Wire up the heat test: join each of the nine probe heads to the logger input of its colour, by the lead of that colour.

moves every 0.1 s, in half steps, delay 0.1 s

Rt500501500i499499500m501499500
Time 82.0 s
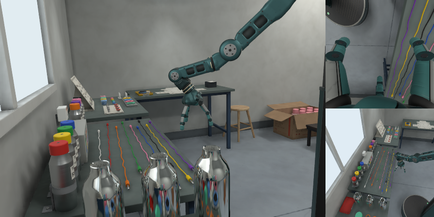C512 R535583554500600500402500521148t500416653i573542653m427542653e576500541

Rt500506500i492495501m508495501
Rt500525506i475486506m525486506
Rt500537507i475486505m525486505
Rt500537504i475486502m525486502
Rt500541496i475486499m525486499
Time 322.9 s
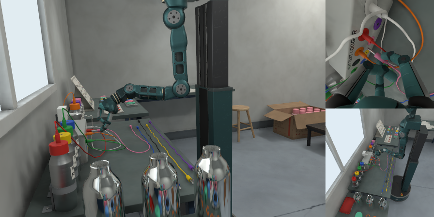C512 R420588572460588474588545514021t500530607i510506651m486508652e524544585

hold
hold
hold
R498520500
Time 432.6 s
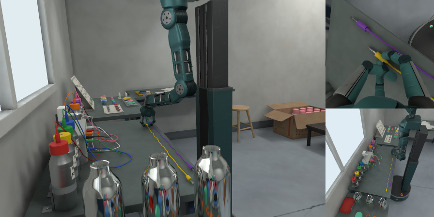C512 R473608659489589544523545414021t500529606i512507651m488507652e529543576

R492428490505494493500
R483410477508486488500
R470396457511476483500
R459390443512466479500
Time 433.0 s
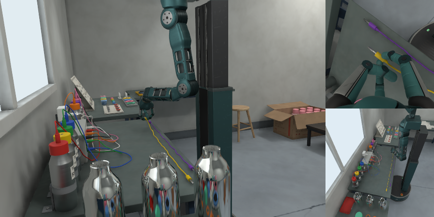C512 R470592655491588547532547418021t500529607i512507651m488507652e534542575

R452394431510460479500
R448402421505458485500
R448412411498458492500
R446420403491456498500
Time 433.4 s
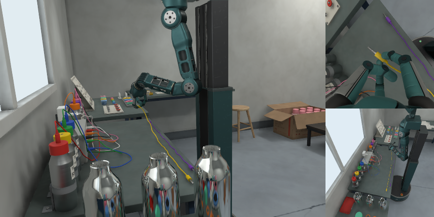C512 R459569640488586549559546434021t500529606i512507651m488507652e538542580

R446434395484452501500
R447446389480450502500
R450464382480452500500
R450478376479452498500
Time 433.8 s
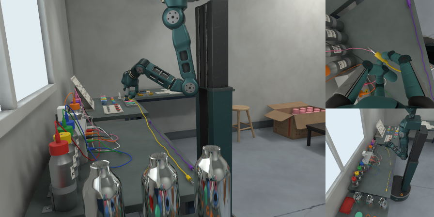C512 R447556617473590533579541454021t500529606i512507651m488507652e533543584

R454496373479454496500
R457508370480456494500
R463518369484456493500
R467528368489456494500
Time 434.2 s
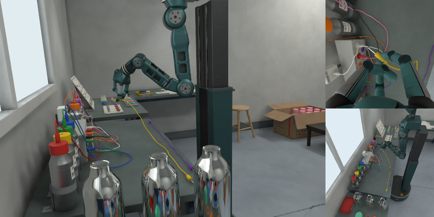C512 R437556590469594511592533478021t500529607i512507651m488507652e525544587

R468544372495456497500
R468560380501460504500
R469580396509462514500
R471594416517466523500
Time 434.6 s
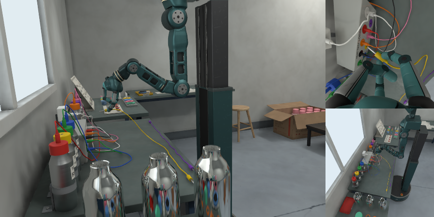C512 R430566563467594501594533507021t500529606i512507651m488507652e522544587

R477596444516472525500
R484588467511478520500
R491566486
R493544495501494504500
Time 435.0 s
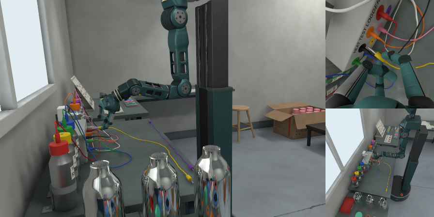C512 R425584553453588504585544528021t500529607i512507651m488507652e524544589

R494522499
R498510500
hold
hold
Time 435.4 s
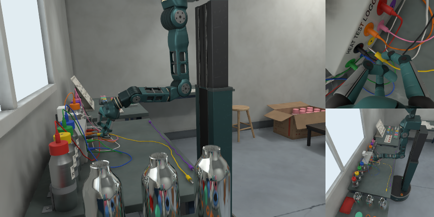C512 R424588553452588504584545530021t500529606i512507651m488507652e524544589

hold
hold
R498500500
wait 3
R498518502
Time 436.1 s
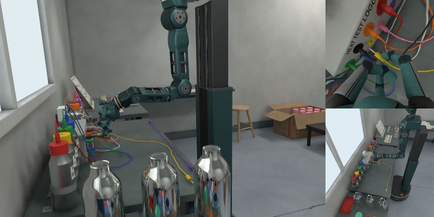C512 R424588553452588504584545530021t500529607i512507651m488507652e524544589

R495538505
R491548506
R489546505
R486536503
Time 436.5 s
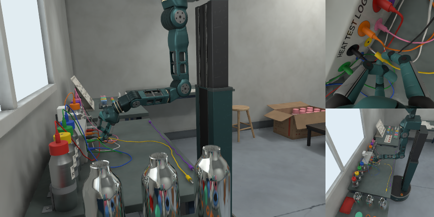C512 R423596554452588504584545530021t500529606i512507651m488507652e523544588

R486524501500502500500
R485512499
R485506497
R485502497
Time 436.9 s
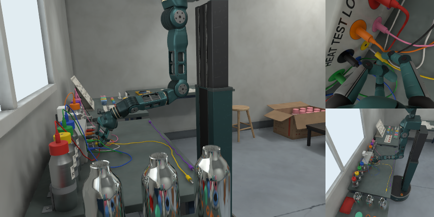C512 R420600554452588504585545529021t500529606i512507651m488507652e520544586

R487500497
R487500497
R489500496
R491500498
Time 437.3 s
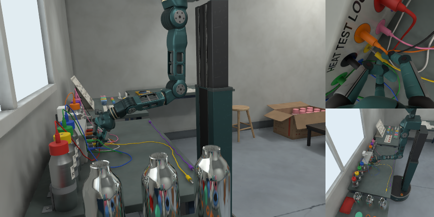C512 R417600553452588504585545529021t500529606i512507651m488507652e517544585

hold
hold
hold
R496500499
R491498498
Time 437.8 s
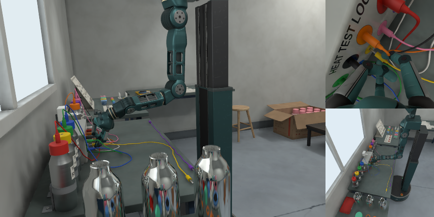C512 R417600553452588504585545529021t500529606i512507651m488507652e517544584

R489498496
R487498497
R485498495
R485500495
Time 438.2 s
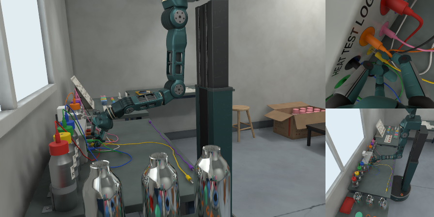C512 R415600552452588504585545529021t500529607i512507651m488507652e515544584

R487500497
hold
hold
hold
